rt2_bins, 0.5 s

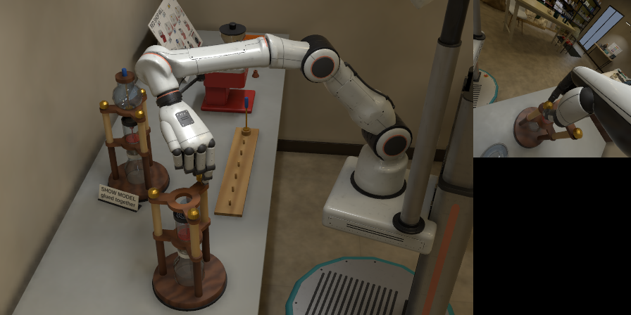R 453 431 337, -5 0 -100, -83 55 5, 9, tips 22 45 177, 22 88 179, 9 64 89, -14 61 79, -31 59 72. Base. Camera -102 1466 1244, 32 -74 -59, -92 -40 -1

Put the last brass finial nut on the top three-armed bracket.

0 128 128 123 128 128 128 255 128 128 128 128 128 128 128 128 128 128 128 128 128 128 128 128 128 128
